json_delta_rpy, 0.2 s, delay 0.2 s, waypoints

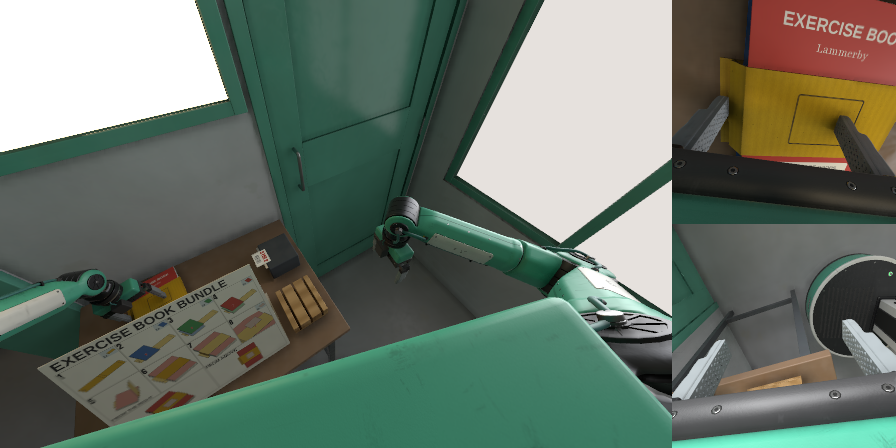R 429 -254 179, 0 0 -100, -98 -17 0, 110. L 552 518 26, 6 -13 -99, 41 -90 14, 105. Base. Head -15 50. Camera 127 -20 787, 61 -16 -77, -25 -97 0

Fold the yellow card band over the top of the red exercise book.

{"right": {"position": {"x": 0.6, "y": 0.9, "z": 0.1}, "rotation": {"roll": -0.2, "pitch": 0.2, "yaw": 0.0}}, "left": {"position": {"x": -0.5, "y": 2.0, "z": 14.2}, "rotation": {"roll": 9.9, "pitch": 5.2, "yaw": 0.6}, "grip": 1.00}, "base": {"forward": 0.1, "left": -0.1, "turn_left": 0.0}}
